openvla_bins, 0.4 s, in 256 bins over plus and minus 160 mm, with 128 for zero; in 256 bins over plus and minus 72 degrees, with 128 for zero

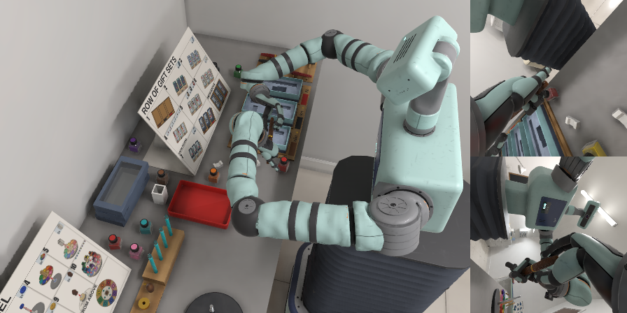R 110 -88 1292, -12 96 -24, 66 -10 -75, 29, tips 13 19 105, 20 60 105, 5 61 105. L 85 6 1317, -21 35 91, -97 -16 -17, 0, tips 54 -81 67, 20 -39 47, 4 -38 45. Base. Camera 1142, 0 -61 -79

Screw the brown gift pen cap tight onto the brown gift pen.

128 128 128 128 128 128 45 128 132 128 128 123 128 128 123 128 128 128 128 128 128 128 0 128 128 128 128 128 128 128 128 128 128 128 128
